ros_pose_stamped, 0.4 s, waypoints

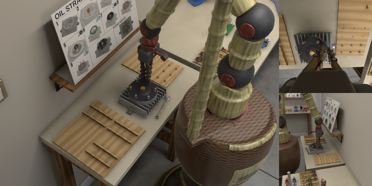R 369 159 92, 0 0 -100, 46 -89 0, 13. Camera -601 755 1329, 56 -32 -77, -47 -88 3
pose: {position: {x: 0.3689, y: 0.1590, z: 0.0925}, orientation: {x: -0.971, y: -0.239, z: 0.000, w: 0.002}}
gripper: {position: 0.0130}

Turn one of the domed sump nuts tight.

pose: {position: {x: 0.3402, y: 0.1490, z: 0.0910}, orientation: {x: -0.971, y: -0.238, z: -0.003, w: 0.001}}
